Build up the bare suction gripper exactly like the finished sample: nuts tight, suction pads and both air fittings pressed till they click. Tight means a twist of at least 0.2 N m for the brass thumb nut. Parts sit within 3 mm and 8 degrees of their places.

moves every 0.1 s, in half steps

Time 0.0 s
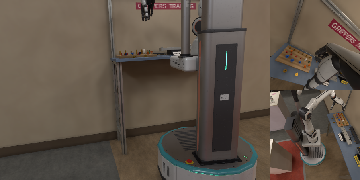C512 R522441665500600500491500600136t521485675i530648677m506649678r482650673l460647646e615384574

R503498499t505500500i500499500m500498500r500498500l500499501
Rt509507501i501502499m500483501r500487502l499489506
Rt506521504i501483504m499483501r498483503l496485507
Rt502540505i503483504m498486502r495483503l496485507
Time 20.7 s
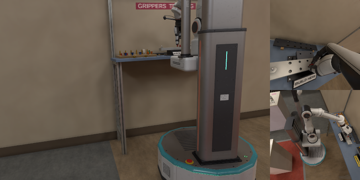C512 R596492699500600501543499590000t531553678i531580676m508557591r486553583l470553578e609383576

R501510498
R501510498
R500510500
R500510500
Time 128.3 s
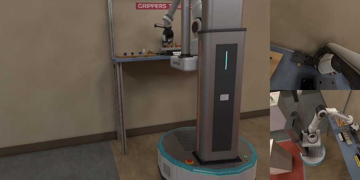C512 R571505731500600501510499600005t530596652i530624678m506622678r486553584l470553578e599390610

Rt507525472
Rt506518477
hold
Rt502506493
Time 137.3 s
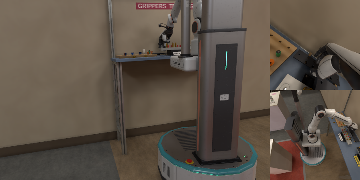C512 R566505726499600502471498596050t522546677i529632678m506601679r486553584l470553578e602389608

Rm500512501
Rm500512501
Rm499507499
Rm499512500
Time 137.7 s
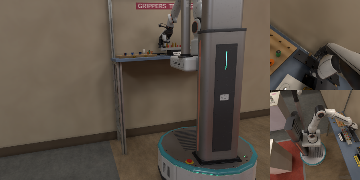C512 R566505726499600502471498596057t522545677i529632678m506613679r486553584l470553578e602389608

Rm500512500
Rm500513500
Rm500511499
Rm500509499
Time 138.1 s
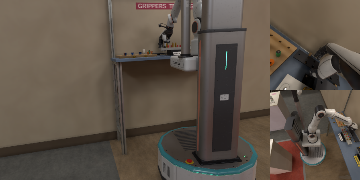C512 R566505726499600502471498596065t521545677i529632678m506629679r486553584l470553578e602389608

Rm500505499
hold
hold
hold
R502486496
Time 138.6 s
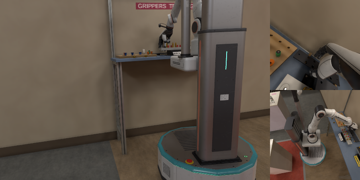C512 R566505726499600502471498596067t521545677i529632678m506633678r486553584l470553578e602389608

R503472495
R512454490500502500500
R520446488498504499500
R519458503496506498500
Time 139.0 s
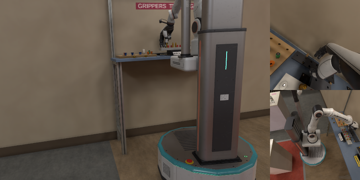C512 R569496724500600502474498596067t521545677i529632678m506633678r486553584l470553578e603387602

R513482518
R508506518497502501500
R503518506
R501514498
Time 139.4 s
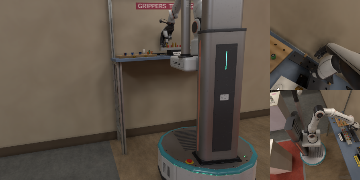C512 R570497727500600500475500597067t521545677i529632678m506633678r486553584l470553578e603388605

hold
hold
Rt501515498i500492500m500490499
Rt505534489i501484501m499486500
Rt506537484i501484501m498493504
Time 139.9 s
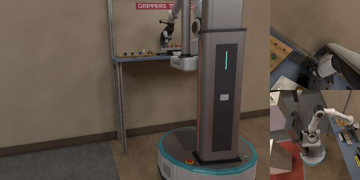C512 R570498727500600500475500597045t523559674i530625679m506624678r486553584l470553578e603388605

Rt507535481i500488500m499484498
Rt507531476i500493499m500484497
Rt507528474m501484497
Rt507525471m501485496
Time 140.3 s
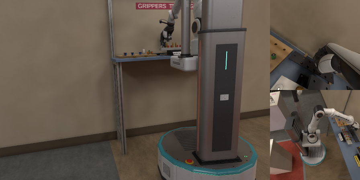C512 R570498727500600500475500597000t532602647i530612678m505606676r486553584l470553578e603388605

Rt505517478m501486496
Rt504512485m500486496
Rt503510489m500488497
Rt502509492m500489497
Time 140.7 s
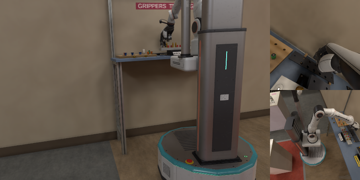C512 R570498727500600500475500597000t535610638i531618678m505589672r486553584l470553578e603388605

Rt502508494m501489497
Rt500501502i499493500m501492501
Rt501506495m501489497
Rm500489495
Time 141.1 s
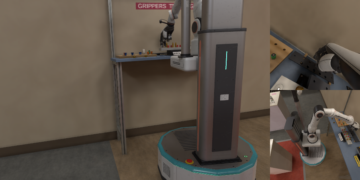C512 R570498727500600500475500597000t535611640i530619678m506577671r486553584l470553578e603388605

Rm500487493
Rm501489494
Rt502506494m501492496
hold
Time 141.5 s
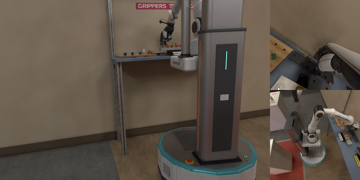C512 R570498727500600500475500597000t535612639i530620678m507562662r486553584l470553578e603388605

hold
Rt501506493
Rt502507488
Rt502507484
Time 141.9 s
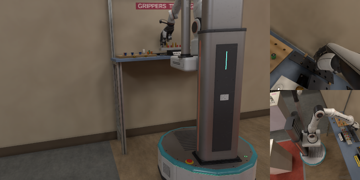C512 R570498727500600500475500597000t535611640i530620678m507561662r486553584l470553578e603388605

Rt502507487
Rt501507490
Rt501507491
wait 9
R502512496
R503526495
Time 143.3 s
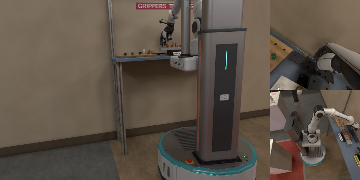C512 R570498727500600500475500597000t536610638i530620678m507561662r486553584l470553578e603388606

R504536493
R504534493
R504534493
R503530495
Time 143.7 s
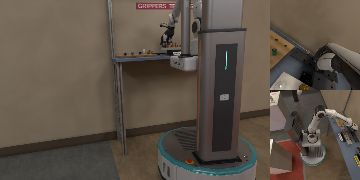C512 R570507726500600500475500597000t536610638i530620678m507561662r486553584l470553578e603389608

R502516496
hold
hold
hold
R501500498
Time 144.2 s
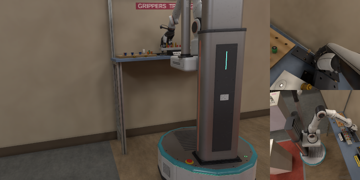C512 R571509726500600500475500597000t536610638i530620678m507561662r486553584l470553578e602389609

R500502500499502497500
R500504500
R501504498500500500500
R502506496i499487500
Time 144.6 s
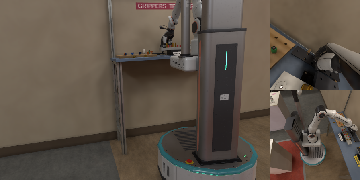C512 R570510726501600500476500597000t536610638i530619678m507561662r486553584l470553578e602389610

R501498498
Ri499487500
hold
hold
